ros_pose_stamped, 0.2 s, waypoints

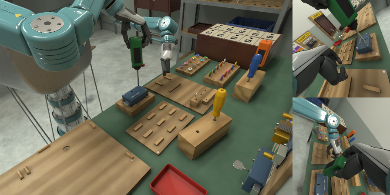R 390 79 1057, 1 0 -100, 88 48 1, 36, tips 14 20 124, 20 70 125, 4 71 125. L 488 148 897, 5 -19 -98, -26 94 -20, 4, tips 17 -33 106, 18 -61 108, 7 -43 74. Base. Camera 646 -538 1317, -27 74 -61, 95 32 -3
right_pose: {position: {x: 0.3899, y: 0.0786, z: 1.0572}, orientation: {x: 0.510, y: 0.860, z: 0.002, w: 0.007}}
right_gripper: {position: 0.0357}
right_thumb: {thumb_x: 0.0136, thumb_y: 0.0196, thumb_z: 0.1244}
right_index: {index_x: 0.0203, index_y: 0.0697, index_z: 0.1253}
right_middle: {middle_x: 0.0035, middle_y: 0.0709, middle_z: 0.1250}
left_pose: {position: {x: 0.4879, y: 0.1484, z: 0.8970}, orientation: {x: -0.133, y: 0.986, z: -0.099, w: 0.012}}
left_gripper: {position: 0.0042}
left_thumb: {thumb_x: 0.0174, thumb_y: -0.0328, thumb_z: 0.1062}
left_index: {index_x: 0.0180, index_y: -0.0609, index_z: 0.1078}
left_middle: {middle_x: 0.0065, middle_y: -0.0431, middle_z: 0.0737}
base: {forward: 0.0000, left: 0.0000, turn_left: 0.000}

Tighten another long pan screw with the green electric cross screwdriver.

right_pose: {position: {x: 0.3899, y: 0.0782, z: 1.0537}, orientation: {x: 0.510, y: 0.860, z: 0.001, w: 0.007}}
right_gripper: {position: 0.0207}
right_thumb: {thumb_x: 0.0165, thumb_y: 0.0555, thumb_z: 0.1125}
right_index: {index_x: 0.0200, index_y: 0.0466, index_z: 0.1176}
right_middle: {middle_x: 0.0045, middle_y: 0.0567, middle_z: 0.1203}
left_pose: {position: {x: 0.4882, y: 0.1485, z: 0.8968}, orientation: {x: -0.133, y: 0.986, z: -0.099, w: 0.012}}
left_gripper: {position: 0.0043}
left_index: {index_x: 0.0178, index_y: -0.0608, index_z: 0.1078}
left_middle: {middle_x: 0.0064, middle_y: -0.0433, middle_z: 0.0738}
base: {forward: 0.0000, left: 0.0001, turn_left: 0.000}
